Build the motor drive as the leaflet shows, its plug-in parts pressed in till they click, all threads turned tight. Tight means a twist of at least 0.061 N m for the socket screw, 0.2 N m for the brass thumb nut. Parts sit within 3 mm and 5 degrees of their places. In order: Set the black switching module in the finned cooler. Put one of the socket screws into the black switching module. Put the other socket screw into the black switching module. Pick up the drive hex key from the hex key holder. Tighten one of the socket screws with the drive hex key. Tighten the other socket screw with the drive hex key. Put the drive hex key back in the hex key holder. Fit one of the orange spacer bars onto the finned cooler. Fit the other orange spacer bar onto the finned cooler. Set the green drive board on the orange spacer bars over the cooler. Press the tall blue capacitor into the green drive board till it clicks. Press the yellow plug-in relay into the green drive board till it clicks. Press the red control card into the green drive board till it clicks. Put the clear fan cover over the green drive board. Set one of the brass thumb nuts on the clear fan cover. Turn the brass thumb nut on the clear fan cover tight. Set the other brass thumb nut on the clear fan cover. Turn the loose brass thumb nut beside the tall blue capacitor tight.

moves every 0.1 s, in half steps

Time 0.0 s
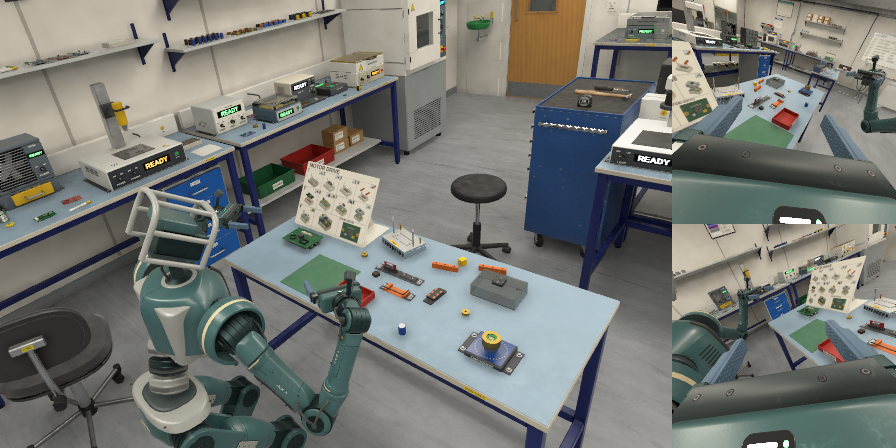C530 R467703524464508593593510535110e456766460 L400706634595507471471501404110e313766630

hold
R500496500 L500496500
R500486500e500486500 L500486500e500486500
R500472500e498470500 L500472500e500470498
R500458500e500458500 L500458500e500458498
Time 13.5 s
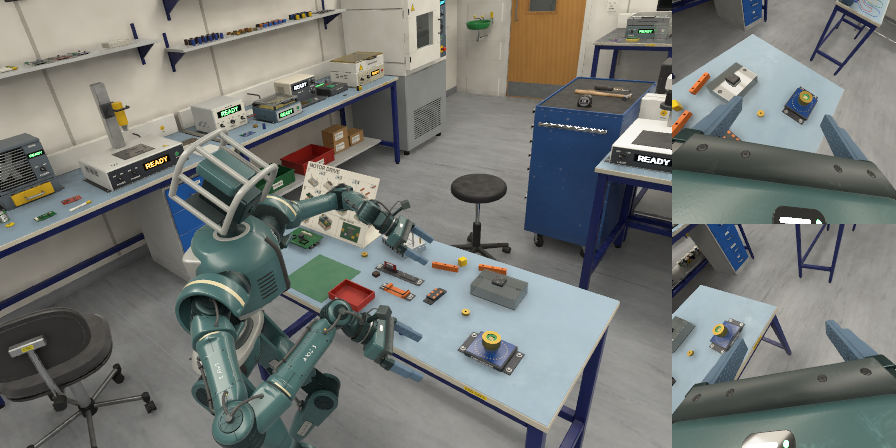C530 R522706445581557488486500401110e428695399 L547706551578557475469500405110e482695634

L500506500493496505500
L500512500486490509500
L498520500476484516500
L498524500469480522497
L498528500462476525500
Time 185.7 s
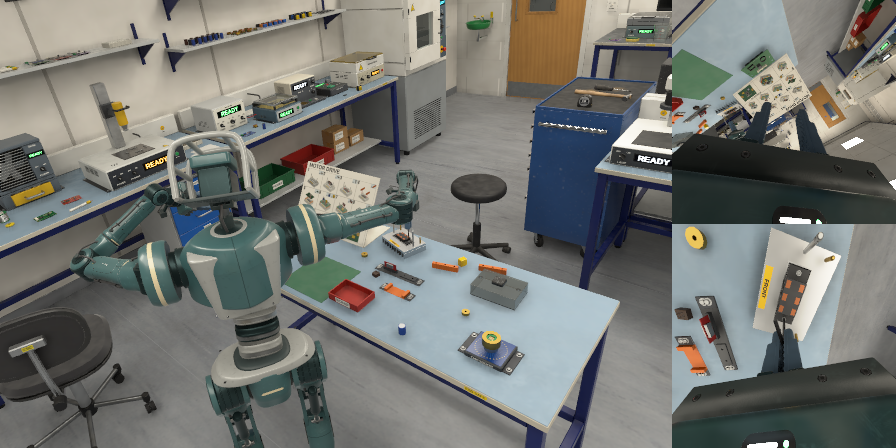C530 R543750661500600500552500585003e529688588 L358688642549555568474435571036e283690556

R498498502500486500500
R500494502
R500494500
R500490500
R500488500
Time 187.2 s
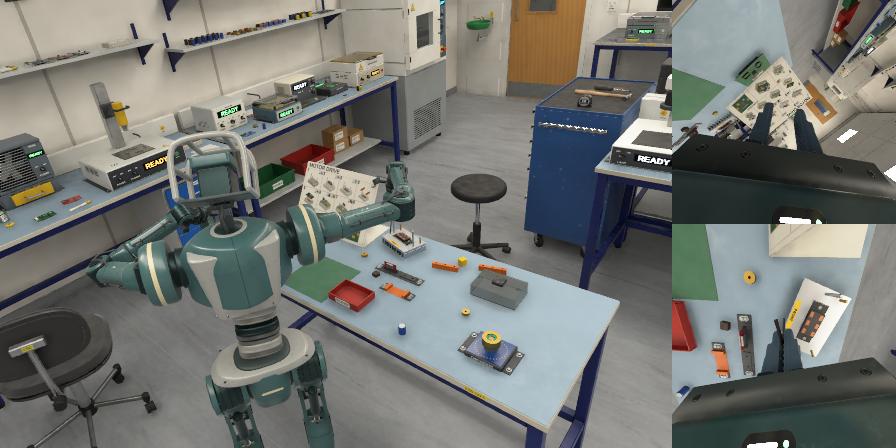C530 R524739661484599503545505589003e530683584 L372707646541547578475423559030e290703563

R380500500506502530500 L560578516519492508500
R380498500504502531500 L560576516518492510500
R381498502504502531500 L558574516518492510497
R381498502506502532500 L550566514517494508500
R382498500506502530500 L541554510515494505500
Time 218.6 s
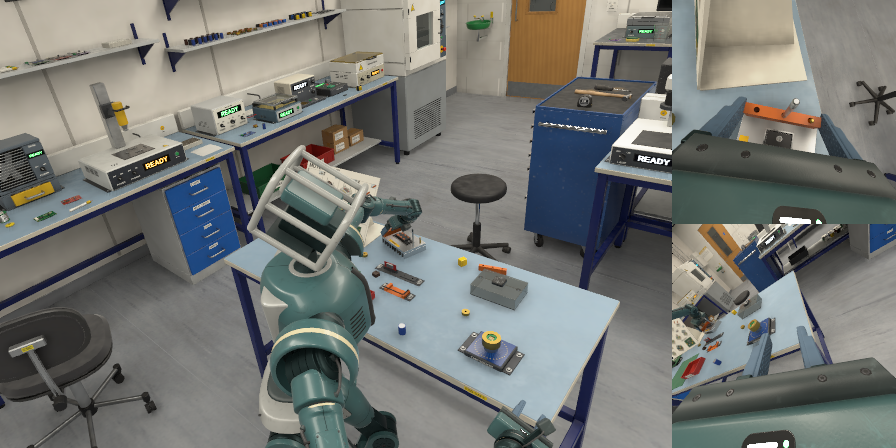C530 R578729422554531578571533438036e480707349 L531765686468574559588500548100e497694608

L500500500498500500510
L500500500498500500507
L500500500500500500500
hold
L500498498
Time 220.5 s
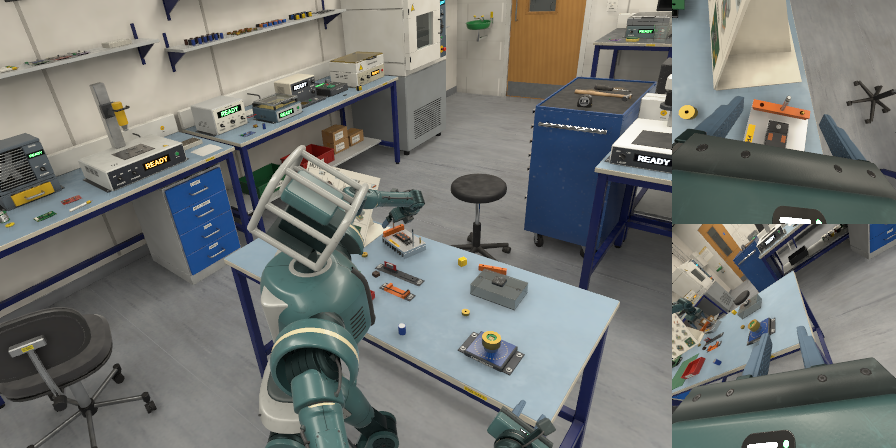C530 R578729422554531578571533438036e480707349 L533753682468575559588500548107e491687610

L532474472500512500500
L550458455500516500500
L560448445500520500500
L570446439500524500500
L573450435500526500500
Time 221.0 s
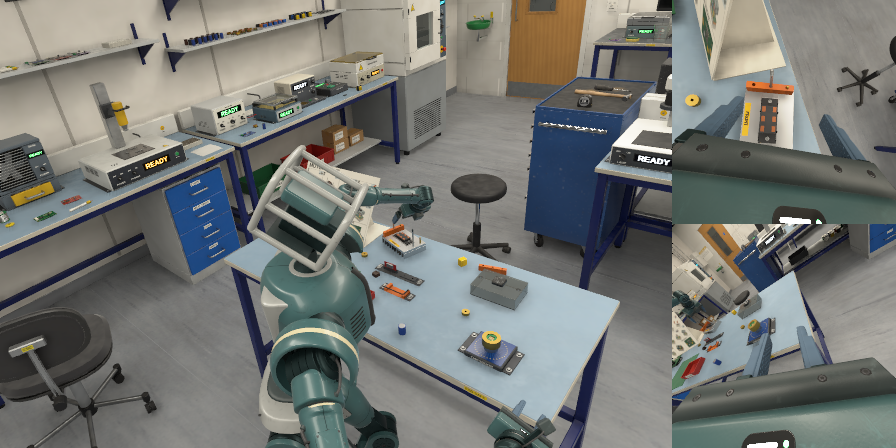C530 R578729422554531578571533438036e480707349 L544744672476575562594500535107e489684611

L575462432500526500500
L578476428500528500500
L580490427500528500500
L580500427500528500503
L581506425500528500500
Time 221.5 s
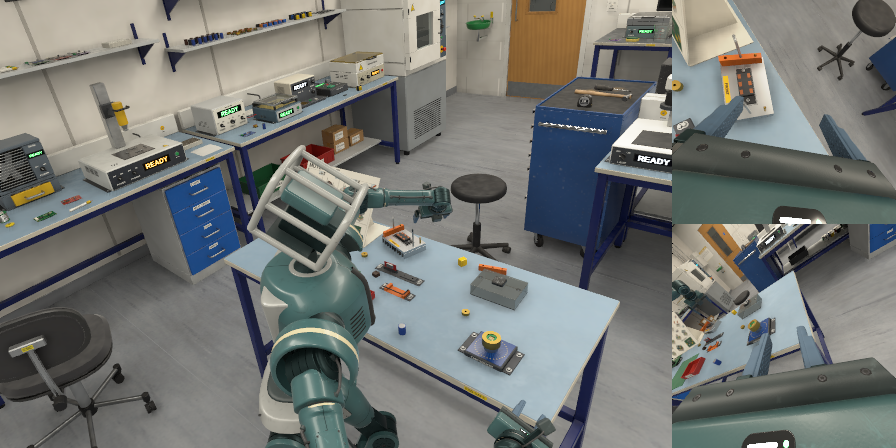C530 R578729422554531578571533438036e480707349 L566737651494574567600500509110e495687609

L583510425500528500500e546512485
L583512425500528500500
L581512425500530500500
L579520424498528500500
L579528426498528500500
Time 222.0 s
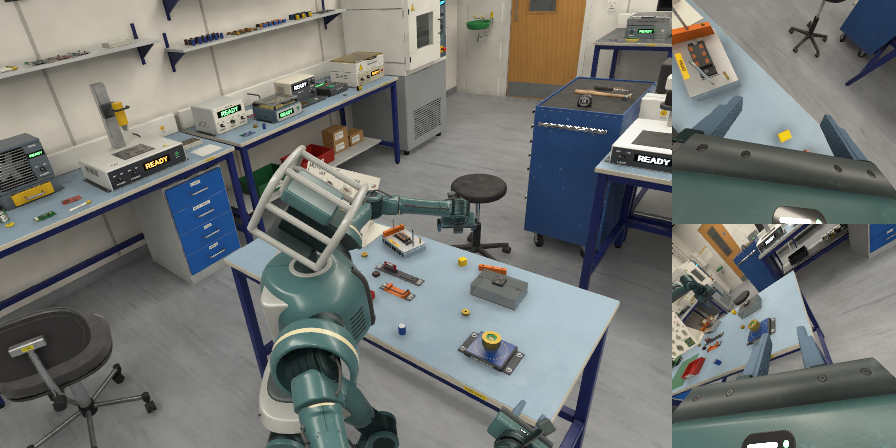C530 R578729422554531578571533438036e480707349 L585739634509574566599501485110e507691604

L574540429500526500500
L569552435500526500500
L566562438500524498500
L561564441500522498500
L552558447500520500500
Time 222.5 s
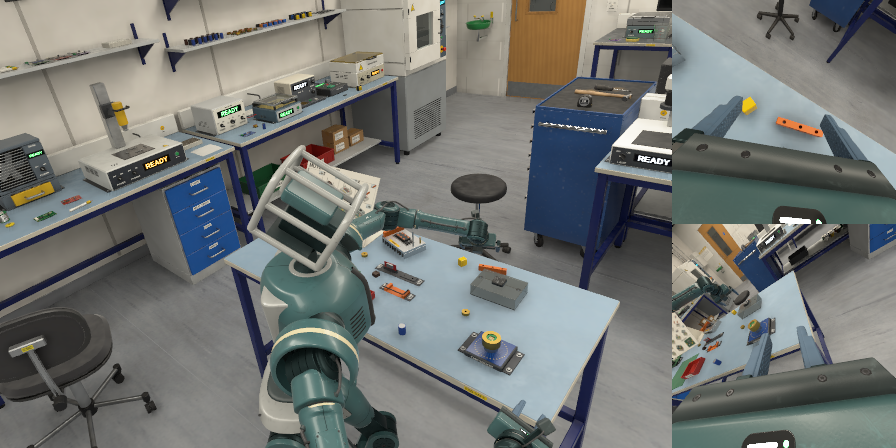C530 R578729422554531578571533438036e480707349 L606753615526574562592500462110e519698596

L542548456500516500500
L531532470500512500500
L521520480
L510510492498504500500
hold
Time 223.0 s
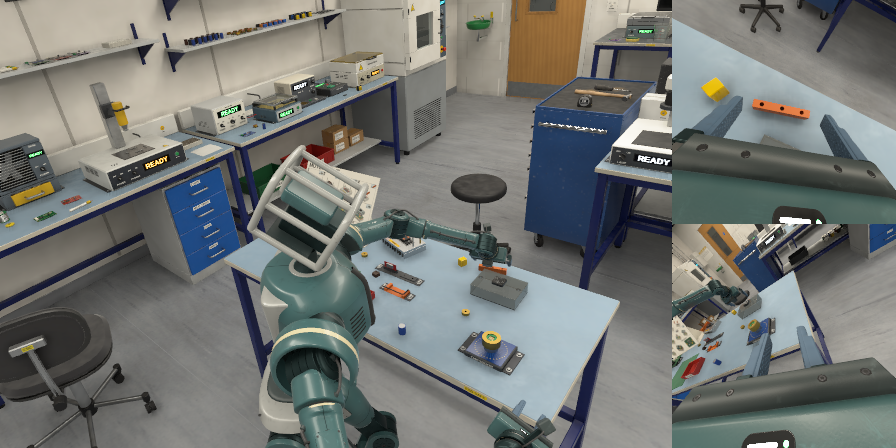C530 R578729422554531578571533438036e480707349 L613761607531574559589500453110e525702590

L500500502500500500500
hold
hold
hold
hold
L500480500500500500495
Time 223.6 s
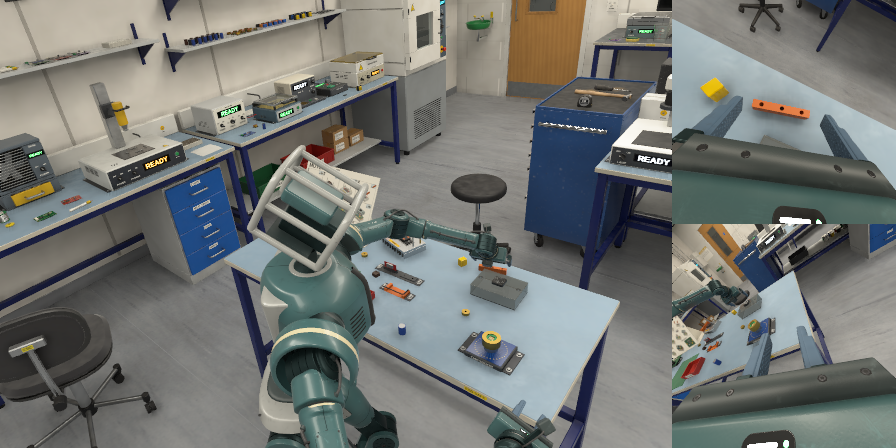C530 R578729422554531578571533438036e480707349 L613761608531574559589500453110e525702590

L500460500
L500446500500500500495
L500444500
L500444500500500500495
L502446500
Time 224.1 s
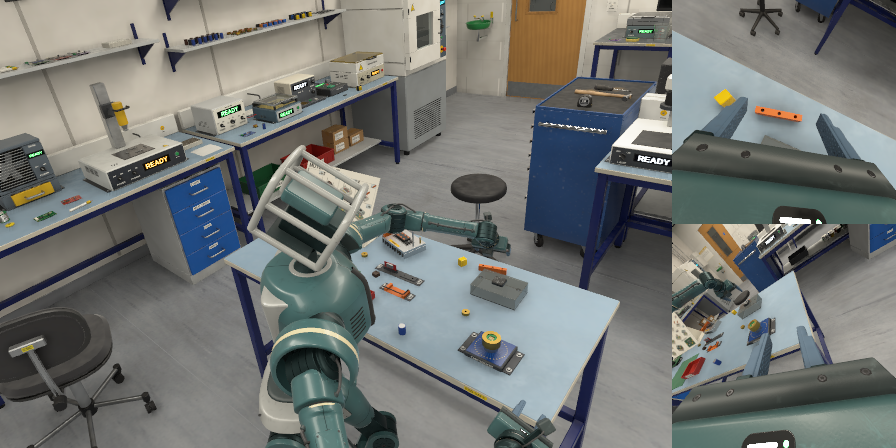C530 R578729422554531578571533438036e480707349 L613750608531574559588500453097e524698593

L502454500500500500495e499478506
L500466500
L500482500500500500495
hold
L500500500500500500495
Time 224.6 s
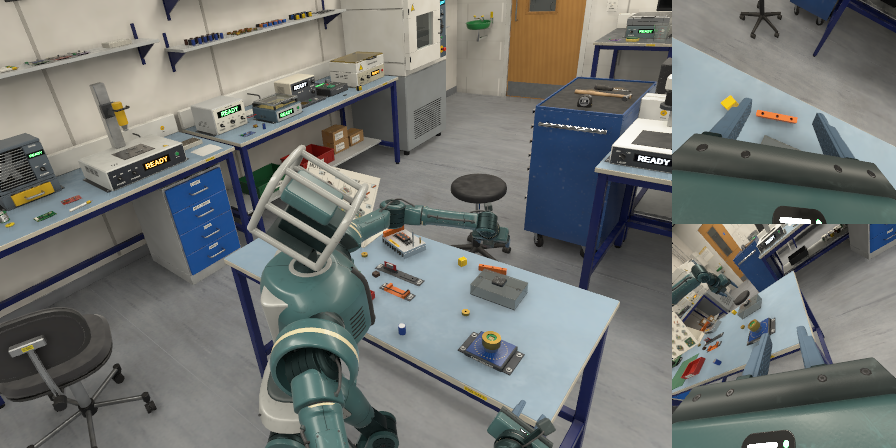C530 R578729422554531578571533438036e480707349 L613741608531574559588500453086e523695594

hold
L500500500500500500495
hold
L500500500500500500495
R500510500e500510500 L500510500e500508500
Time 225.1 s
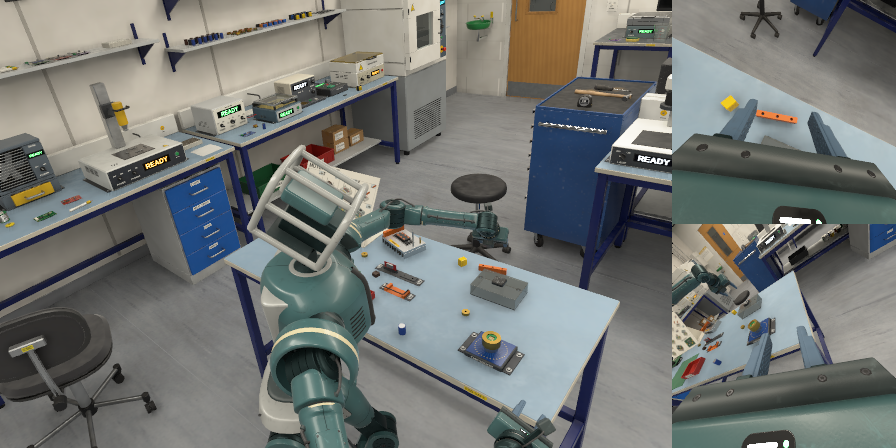C530 R578729422554531578571533438036e480707349 L613741608531574559588500453072e523695594

R500526500e500526500 L500526500500500500495e500524500
R500540500e500540500 L500540500e500538500
R500542500e500544500 L500544500500500500495e500544500
R500538500e500540500 L500538500e500540500
R500524500e500526500 L500524500500500500495e500526500
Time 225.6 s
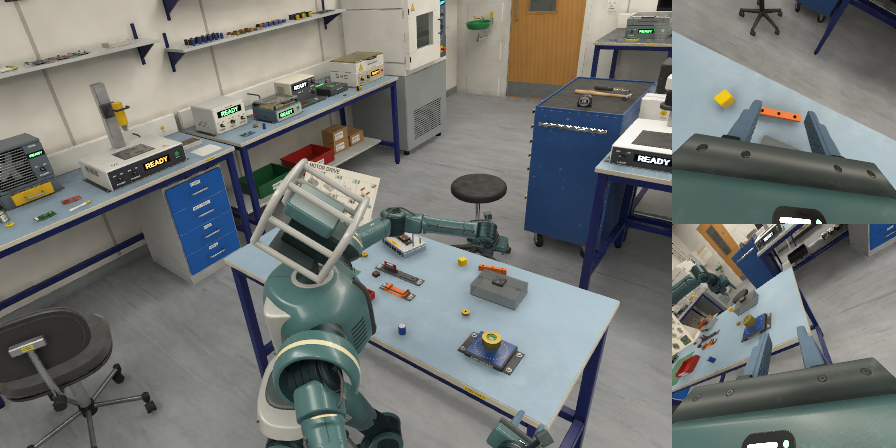C530 R578739422554531578571533438036e480716349 L613751608531574559588500453061e523703594

hold
L500500500500500500495
hold
L500500500500500500495
hold
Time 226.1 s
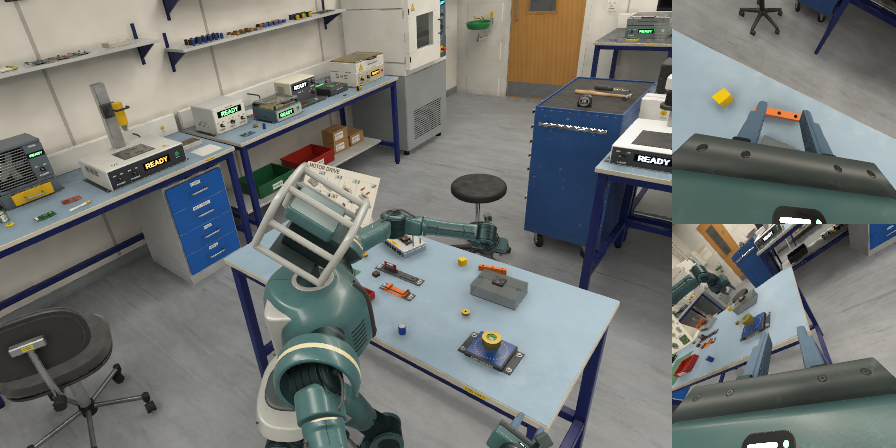C530 R578739422554531578571533438036e480717349 L613751608531574559588500453046e523705594

L500500500500500500495
hold
L500500500500500500495
hold
L500500500500500500495
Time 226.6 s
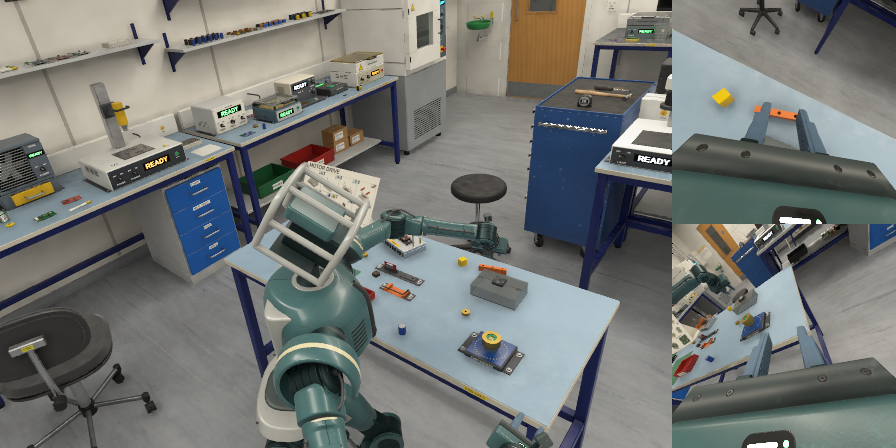C530 R578740422554531578571533438036e480717349 L613751608531574559588500453036e523705594

L498498500496496497500
L496494499491488494500
L494488499484478489500
L493480496477470485500
L491476496471464482500
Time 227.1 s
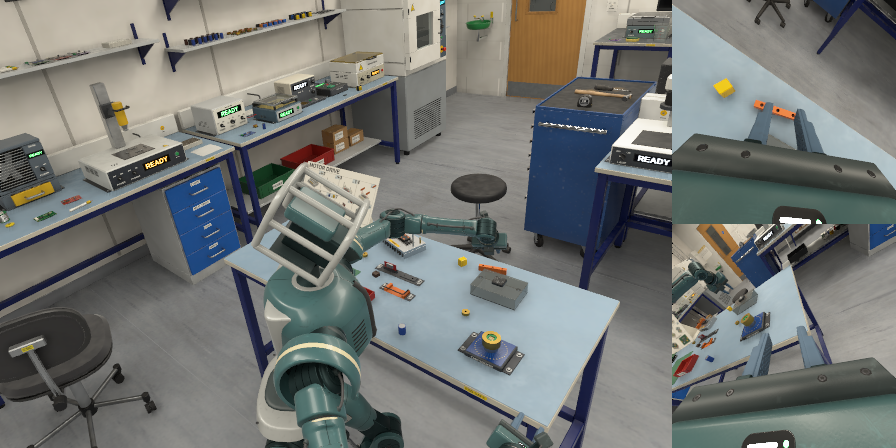C530 R578740422554531578571533438036e480717349 L612750607529577556593491463031e523704594

L489474496469460481500
L489476496469458481500
L491474496469458481500
L491476496471458484500
L491476494471456484500
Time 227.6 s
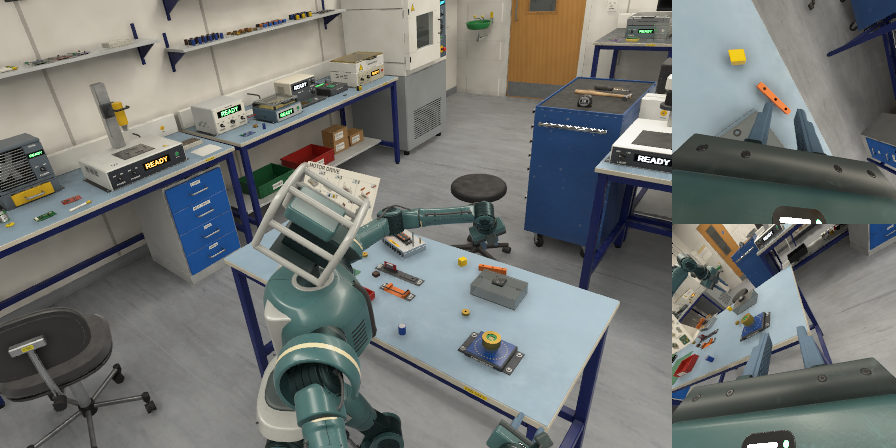C530 R578740422554531578571533438036e480717349 L609742606525587542595469508031e522702595

L491478492471456484500
L493480494471456484500
L493484494472456486500
L493488494472456488500
L493492493472456488500
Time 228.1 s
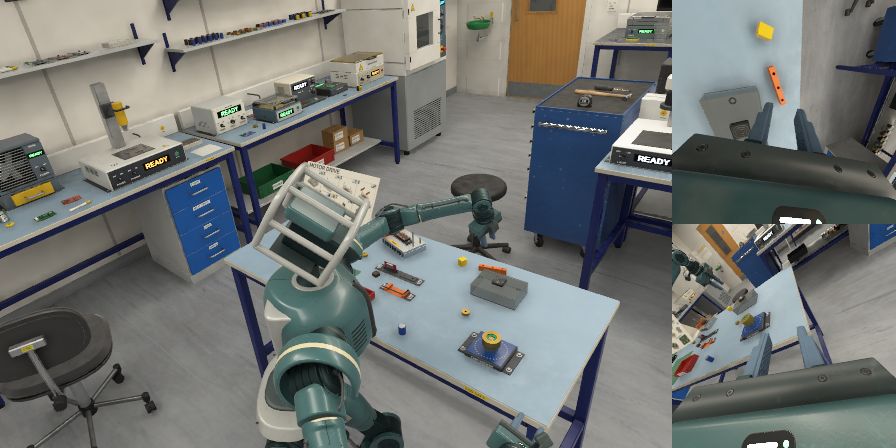C530 R578740422554531578571533438036e480717349 L607737604523593527578465552031e521702596

L493498494472454488500
L495502493473454490500
L495506495473454490500
L497506493473454490500e493498507
L497506495473454492500
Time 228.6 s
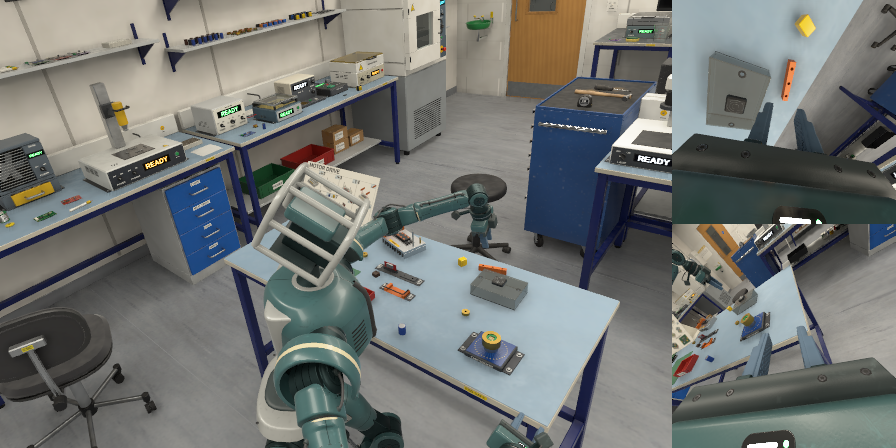C530 R578740422554531578571533438036e480717349 L606738602524596513546477586031e520703597

L497506493473454494500
L497508493473452494500
L497506495473452494500
L498504498473452494500
L500502498472454496500
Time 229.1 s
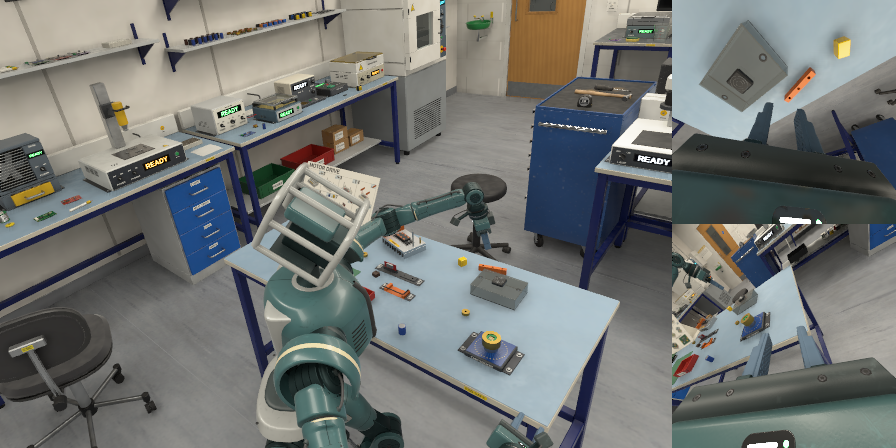C530 R578739422554531578571533438036e480717349 L605739601527596500504499600031e518704598

L501502496472454496500
L501502496472452498500
L500502498474452499500
L502502498474454499500
L500502500472454498500
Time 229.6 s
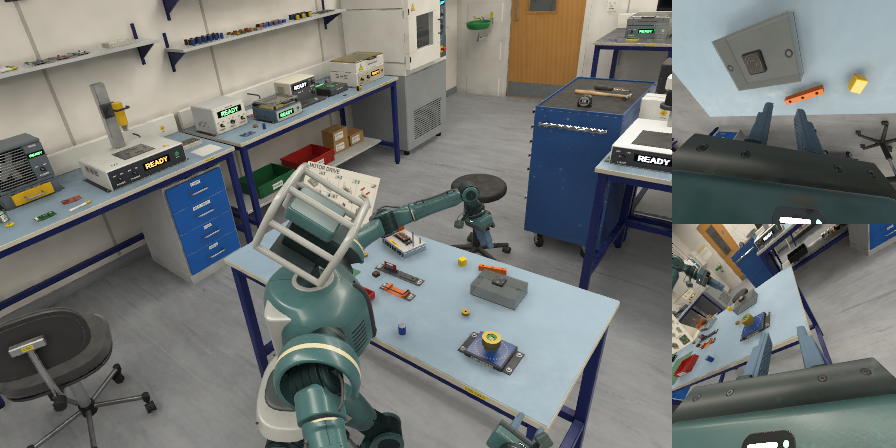C530 R578740422554531578571533438036e480717349 L606740601531594488463523590031e516706599

L502500500471452500500
L502498500471454502500
L504498501471454502500
L503498505471454502500
L505500505471454502500
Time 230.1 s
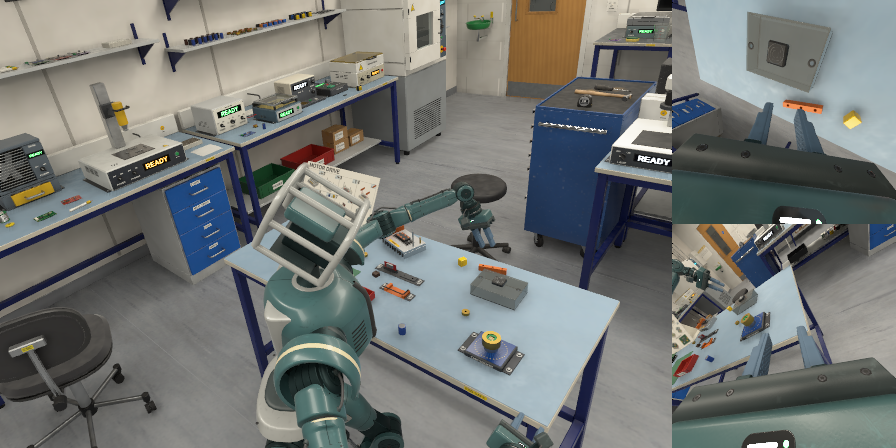C530 R578740422554531578571533438036e480717349 L606739601537590478431543558031e514707600

L505498505471454504500e489498506
L505502505471454504500
L505504507471454504500
L505512507469456504500
L504516509469456504500
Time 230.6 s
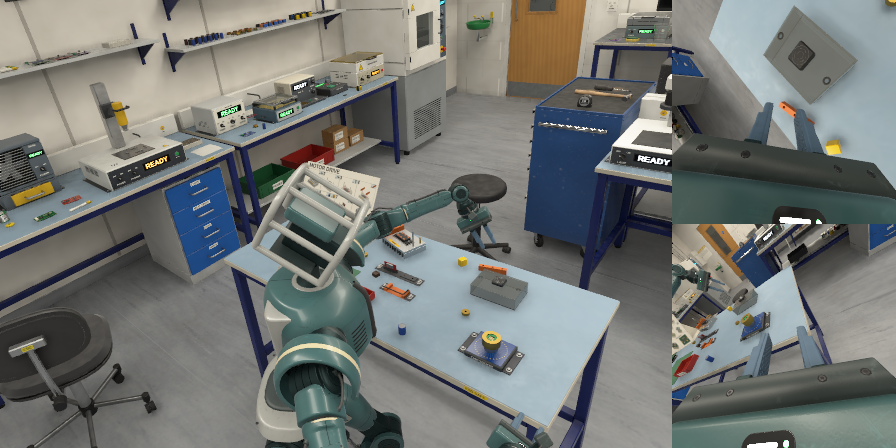C530 R578740422554531578571533438036e480717349 L608740602545584471414550513031e511708601

L504520509468456506500
L504524511468456506500
L506528511466458505500
L505530513466458505500
L505532513466458505500
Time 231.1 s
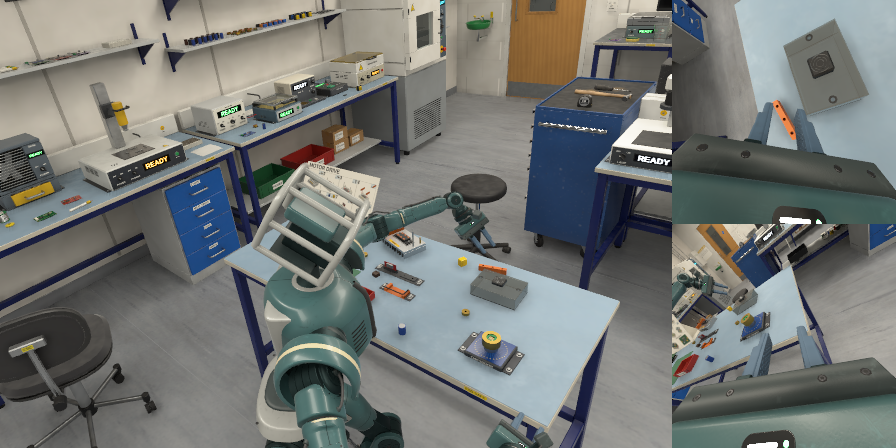C530 R578739422554531578571533438036e480717349 L609746605553578466416544469031e508712602

L505532513466458507500
L507534516466458507500
L507534516466458507500
L505534517466460505500
L505532515466462505500
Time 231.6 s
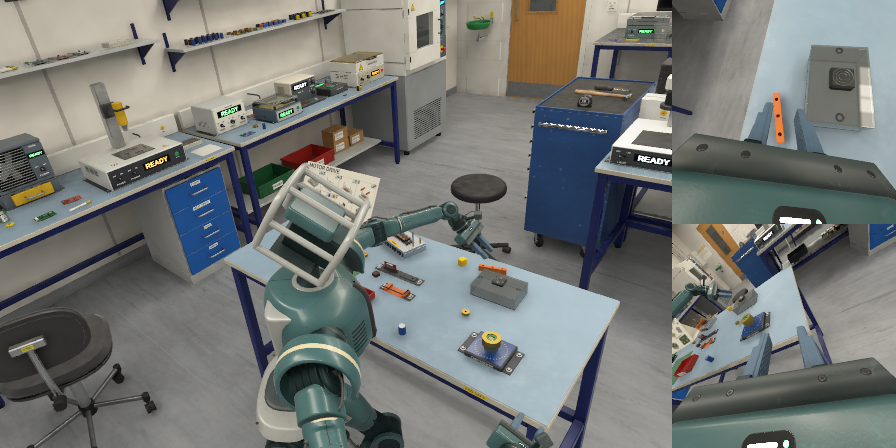C530 R578740422554531578571533438036e480717349 L610755609563569464436520426031e506716601

L503528515471468504500
L503524513477474503500
L502516511483480503500
L503512507489486504500
hold
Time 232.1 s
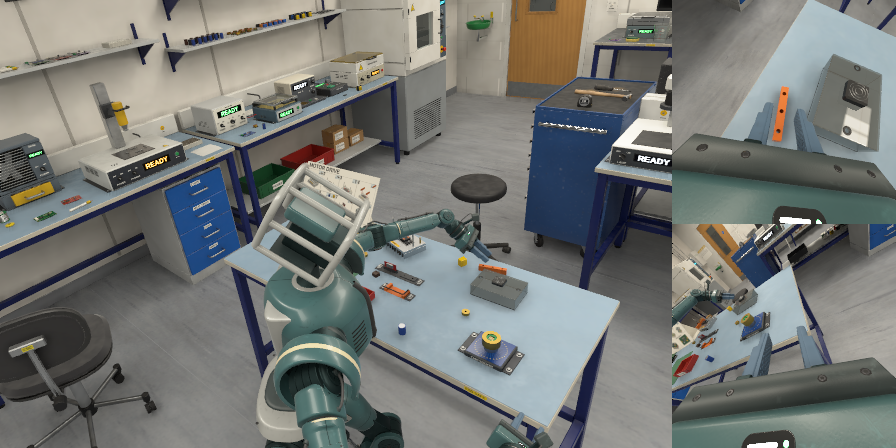C530 R578740422554531578571533438036e480717349 L611761613568564465453502412031e506719600

L500502500498498500500
hold
hold
hold
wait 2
L509518496500502502500
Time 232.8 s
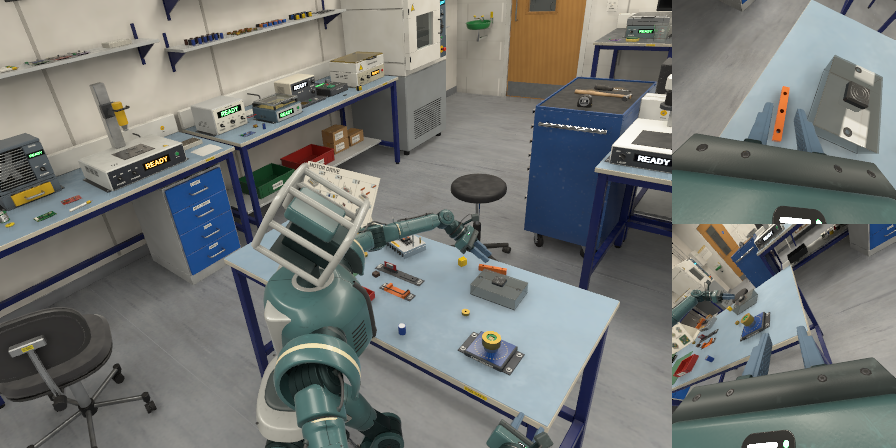C530 R578740422554531578571533438036e480717349 L611761613569564465454501411031e505720600

L518534491498502502500
L521542486
L519536490
L516532493500500500500
L513526495
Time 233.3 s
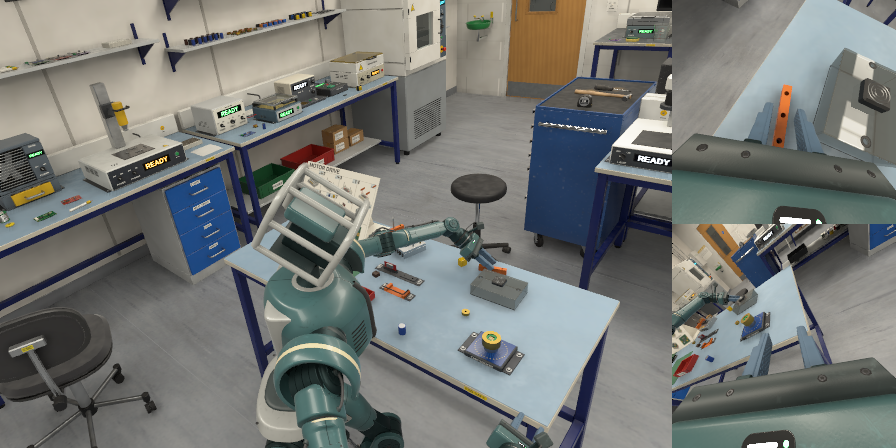C530 R578740422554531578571533438036e480717349 L616770610568564464453500412031e514723594

L507516495
hold
hold
hold
L500500502500500500495
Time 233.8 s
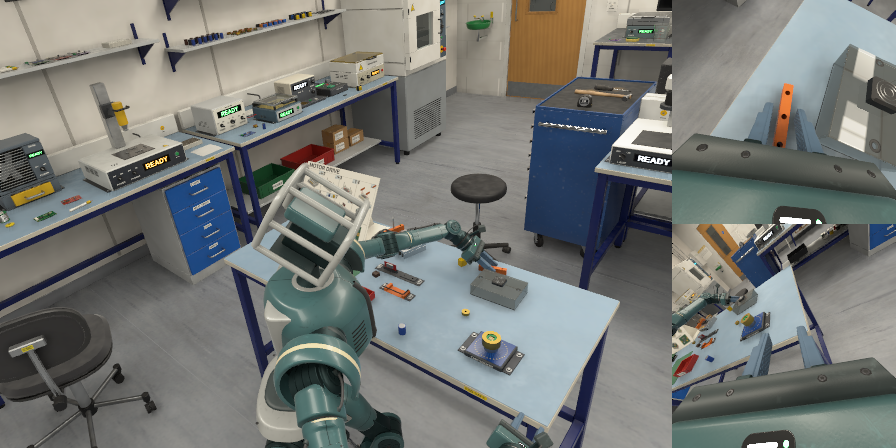C530 R578740422554531578571533438036e480717349 L617772610568564464453500412031e515724593

hold
hold
L500500498500500500495
hold
L500500500500500500495
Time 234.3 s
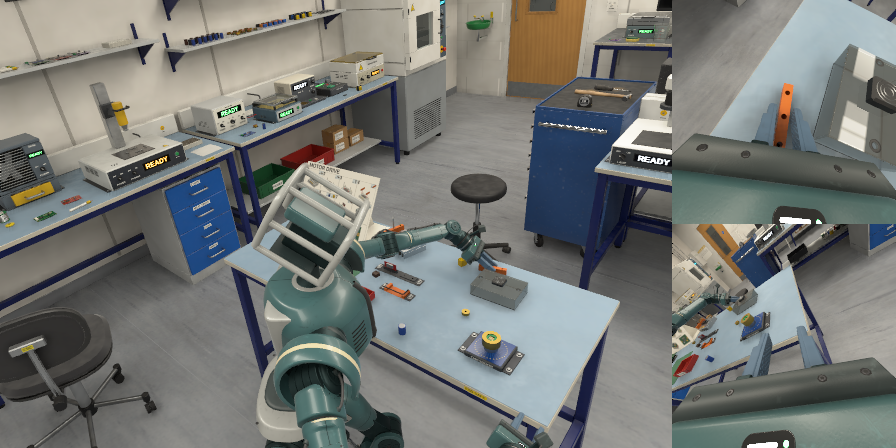C530 R578740422554531578571533438036e480717349 L617772610568564464453500412017e515724593

hold
L500500500500500500495
hold
L500500500500500500496
hold
L500500500500500500496
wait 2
L500478500
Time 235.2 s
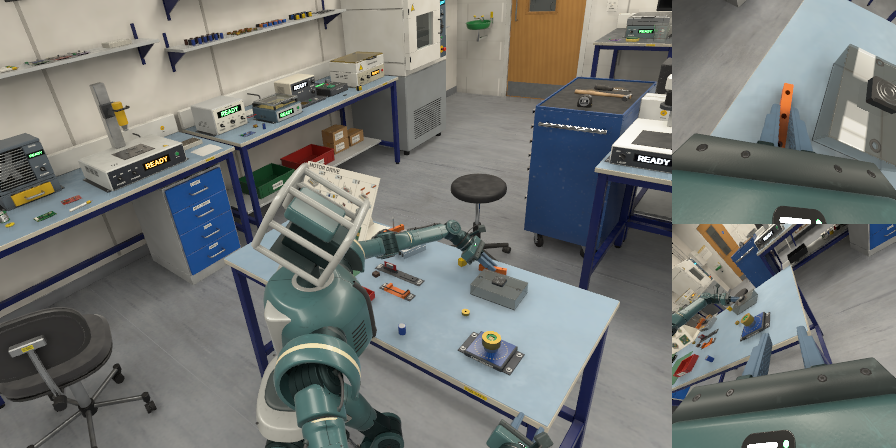C530 R578740422554531578571533438036e480717349 L617772610568564464453500412013e515724593

L500456498502502500500
L504446491511510496500
L508454481520520492500e495478515
L512466474527530489500
L512472470531536486500
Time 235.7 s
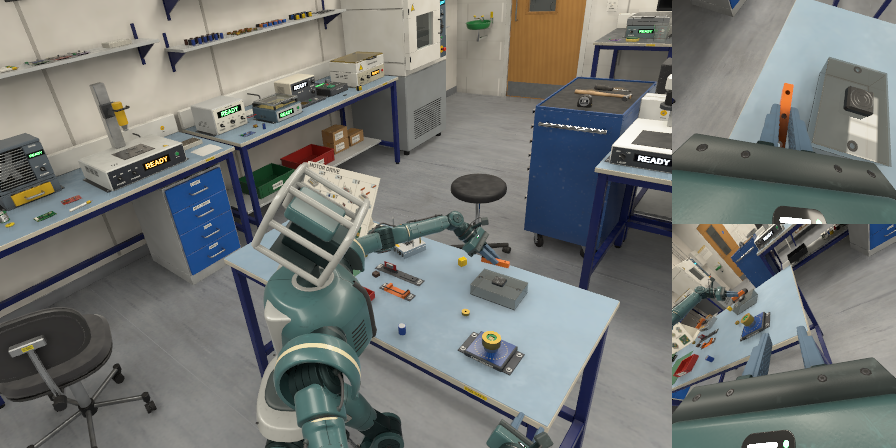C530 R578739422554531578571533438036e480717349 L618761607566565464443513419013e513719596

L514478464536540485500
L515478466536540485500
L515478466536540485500
L515476466536540485500
L513476466536538485500
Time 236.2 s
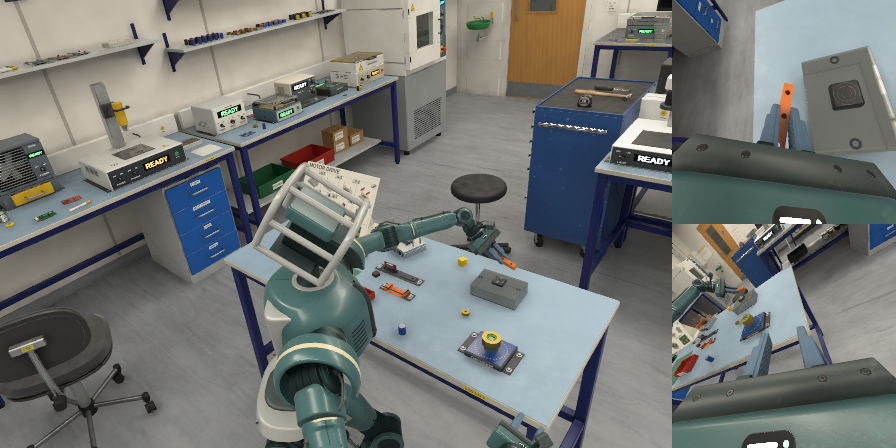C530 R578740422554531578571533438036e480717349 L622755598562569463423543453013e516718595

L515476466534538485500
L513480468534540485500
L515478468534540485500
L513480468534540485500
L513480466534540485500
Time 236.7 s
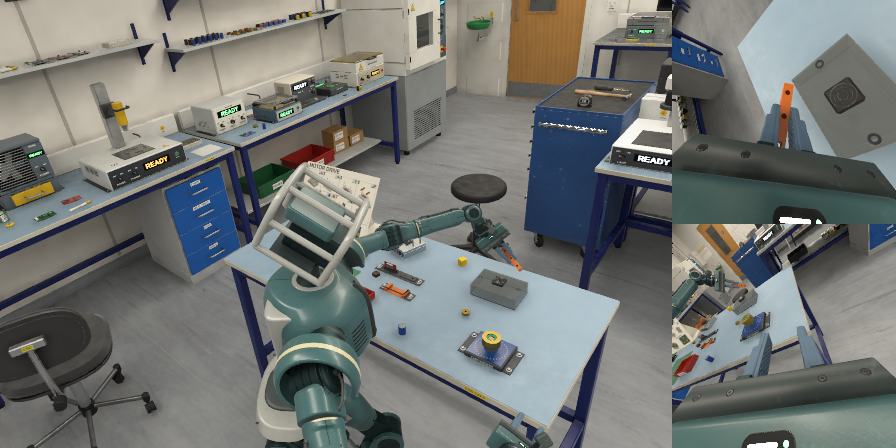C530 R578740422554531578571533438036e480717349 L625750589559572464422562498013e520716593

L513484466534540485500
L513484468534540485500
L513488468534542485500
L513488468532542484500
L513490468532542484500
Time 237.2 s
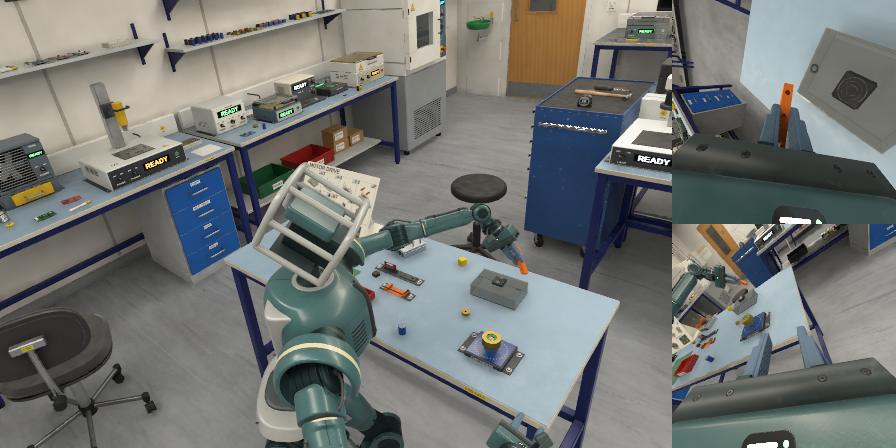C530 R578740422554531578571533438036e480717349 L629746581556575465439566545013e524714590

L513490468532540484500
L512490470534540483500
L512490470532542482500
L513492468532542484500
L513492468532540484500e514490491
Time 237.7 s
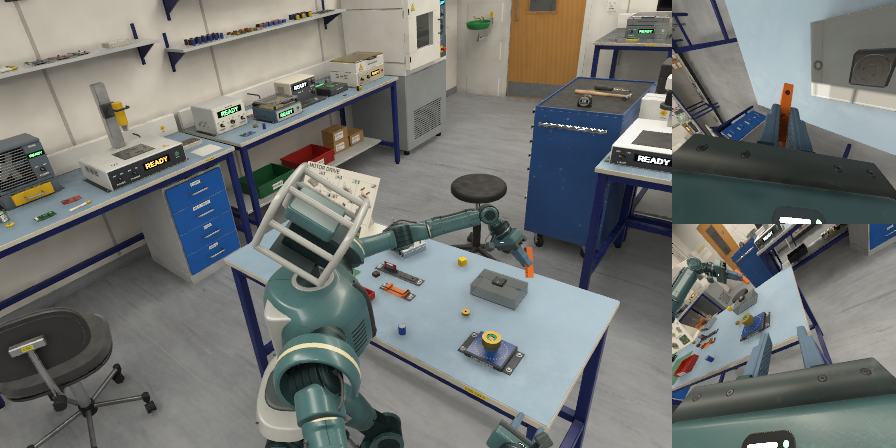C530 R578740422554531578571533438036e480717349 L632744572555577467472554580013e528713587

L512492470534540485500e512488492
L510492469532542484500
L510492469532542484500
L510490469532542484500
L510490469534542485500
